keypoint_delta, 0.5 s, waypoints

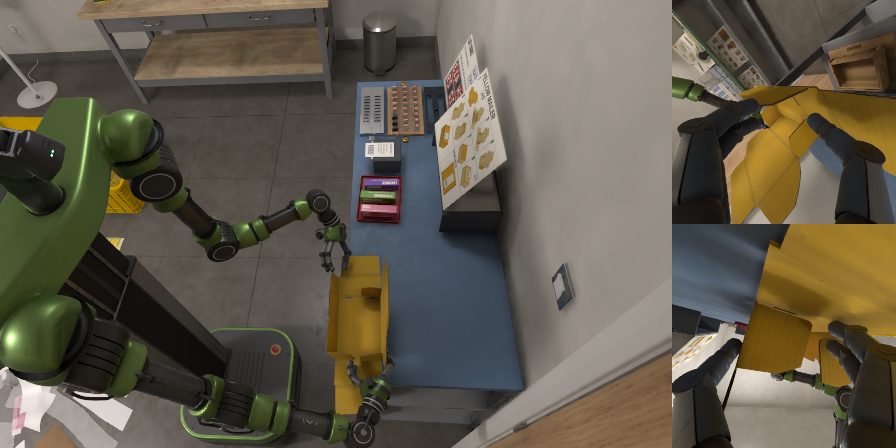R -15 1313 362, -13 47 87, -90 31 -30, 94, tips 0 -56 146, 12 55 146, -12 55 147. L -110 1294 673, 3 48 -88, 65 66 38, 53, tips 0 35 145, 12 -36 146, -12 -35 146. Base. Camera 2155, -7 83 55, 100 9 0

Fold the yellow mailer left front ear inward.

R497506501497500498507502500t500503500i500503500m500500500 L443511456525498509510532511t500499500i500503500m500502501 B500500500
